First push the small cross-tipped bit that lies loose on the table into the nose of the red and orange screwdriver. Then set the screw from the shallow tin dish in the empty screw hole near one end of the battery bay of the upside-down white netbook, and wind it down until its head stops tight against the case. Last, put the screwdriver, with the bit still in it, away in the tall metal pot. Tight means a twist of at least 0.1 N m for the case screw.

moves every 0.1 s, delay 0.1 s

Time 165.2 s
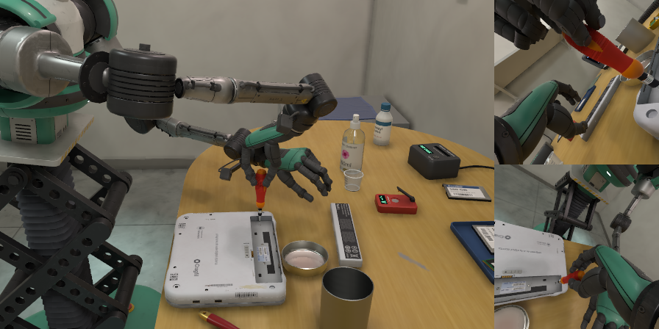C526 R508611463500600501413499550012t516533624i524557625m504563625r490543556l478542551e464545415 L539625476569568475453567557044t515483624i523424625m506424625r490460566l478461559e430606555

R501500499499460500500
R500500499499481500500
R500500499m501480490
hold
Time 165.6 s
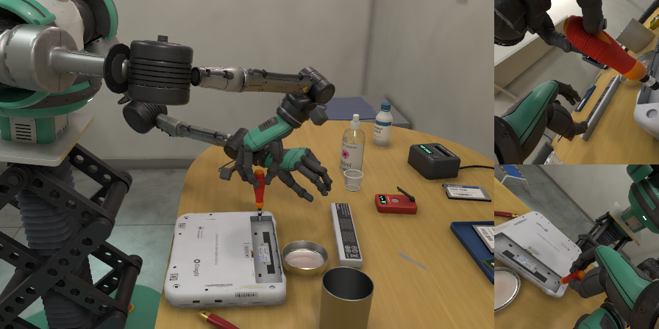C526 R508611463499600501401499487012t514533623i524556624m504564625r490543556l478542551e467544425 L539625477569568475454568557044t515483624i523424625m506424625r490460566l478461559e430606555

hold
R500500499
R500502497t500519493i499499499m499481491
Rt500515495i499501500m500483493
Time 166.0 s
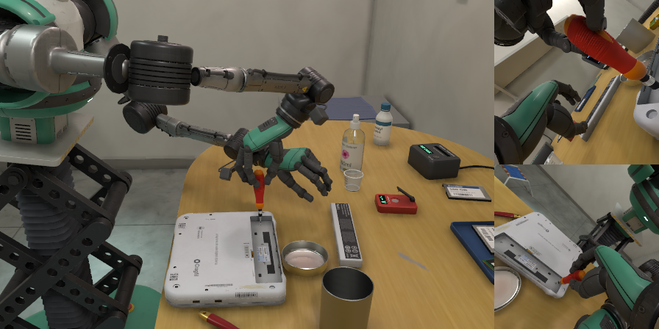C526 R508612463499600500401499486012t513533623i524556624m506565625r490543556l478542551e467544425 L539625476569568475454567557044t515483624i523424625m506424625r490460566l478461559e430606555

Rm500483492
Rt500516495
hold
hold
